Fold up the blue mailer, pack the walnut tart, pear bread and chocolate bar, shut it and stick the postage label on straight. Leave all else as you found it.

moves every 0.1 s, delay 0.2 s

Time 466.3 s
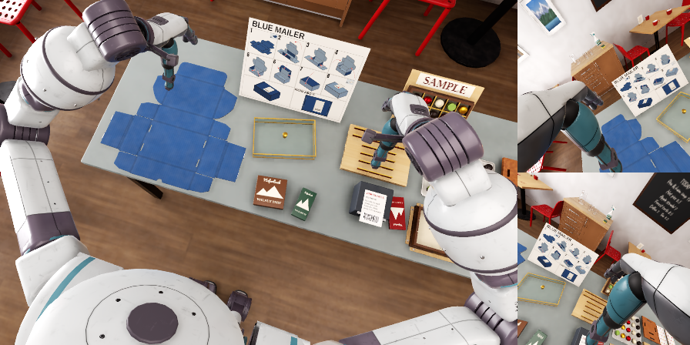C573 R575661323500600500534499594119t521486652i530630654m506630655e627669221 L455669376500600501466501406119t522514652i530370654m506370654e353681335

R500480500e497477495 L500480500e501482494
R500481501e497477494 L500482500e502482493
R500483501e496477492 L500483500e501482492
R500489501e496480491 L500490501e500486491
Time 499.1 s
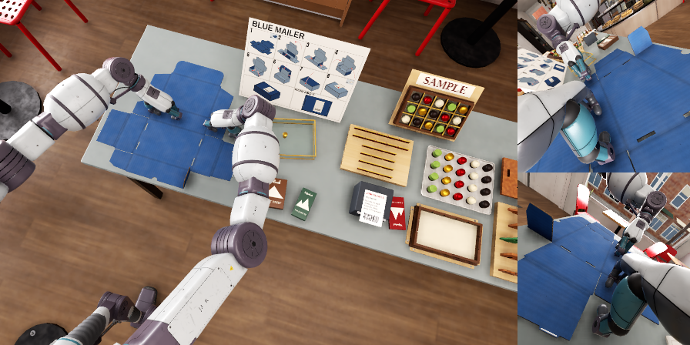C573 R471784378492600502405492531025t524526633i525590635m509554593e491713264 L418783395502600500405502531025t524473632i525409634m509446593e327712320

Li500501502
R500505501 Lt500501502
R495505504t500500501
R485505508 Li500500503
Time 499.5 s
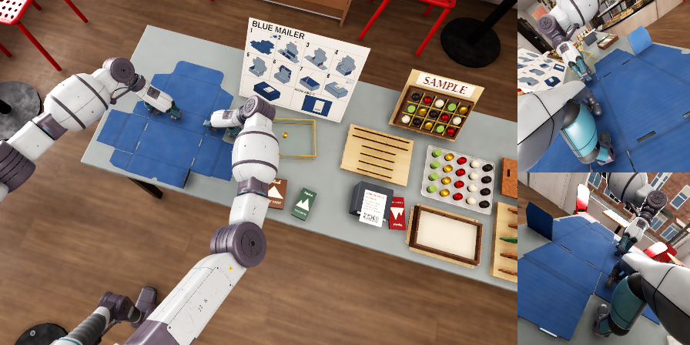C573 R471784378492600502405492531025t524526633i525590635m509554593e490713265 L418783395502600500405502531025t524473632i525410634m509446593e328712320

R478505510 Lt500501502
R478505509
R483506507t499500501i499502501
Ri500501500
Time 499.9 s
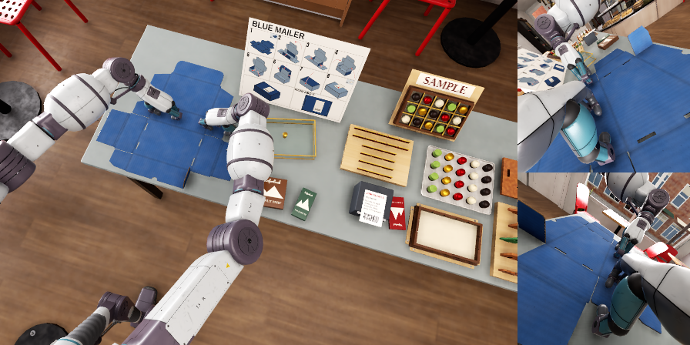C573 R466783380493600502405493532028t525524634i525590635m509554593e488713267 L418782395502600500405502531025t524474633i525412634m509446593e328712320

Rt499503499
Rt498505499i500499500 Li499496503
Ri500499500 Li499495503
Rt498507498 L500515499
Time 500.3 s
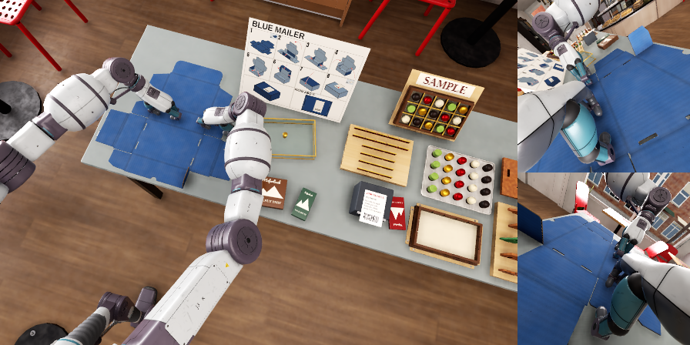C573 R465783381494600502405493532030t525522635i525590635m509554593e487713267 L418782395502600500405502531025t524474633i525413634m509446593e327712320

Rt498508498 L500517499i499494503
R490508505t498509498 L500518499
R487508505 Li498493503
R486508506t498510497 Lt499501502
Rt498511497 Li498492504
Rt499512496 L501518499
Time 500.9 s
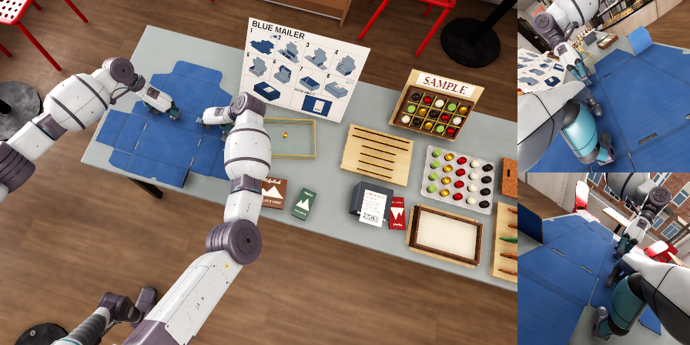C573 R464783381494600502405494532030t524522634i525590635m509554593e487713267 L417782395502600500405502531025t524474633i525412634m509446593e327712320

Rt499513496 Lt499500502i498491504
Rt499514496 Li498490504
R488504505501500503500t499514495
R488498506501501506500e502503497 Li498489504
R487491506502503509500e504504494
R488485507503505510500t500513496e506506490 Li498490504
